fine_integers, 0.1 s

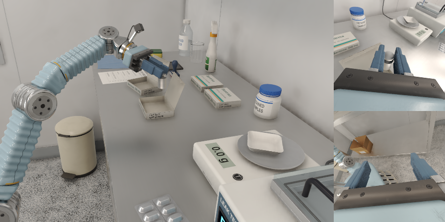R 389 -302 937, 30 81 -50, 85 -47 -26, 94. L 352 656 1050, 95 -2 -31, -2 -100 0, 24. Camera 790 -110 1363, -42 78 -46, 87 49 2
38886,-30173,93667,-20130,-9975,-9407,9400,35193,65556,105001,25360,-282,18351,2434

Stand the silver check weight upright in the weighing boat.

38880,-30198,93665,-20114,-9975,-9418,9400,39842,61132,106018,24881,-1467,17986,1400
